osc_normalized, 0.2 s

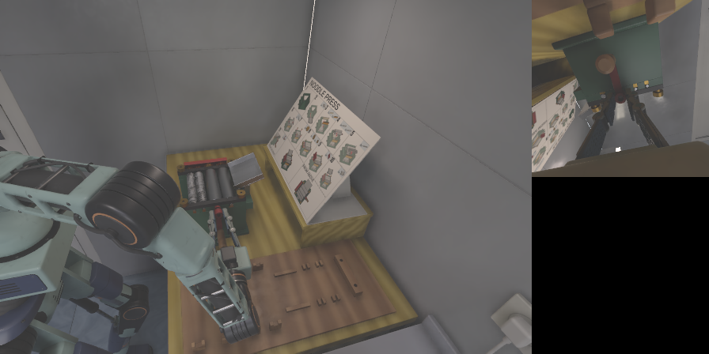R 452 35 126, -1 100 8, -100 -1 -1, 23. Base. Camera 406 -516 700, 24 75 -62, 96 -27 4

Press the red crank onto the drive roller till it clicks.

[-0.004, 0.031, 0.001, 0.000, 0.000, 0.000, 0.84, 0.000, 0.000, 0.000]
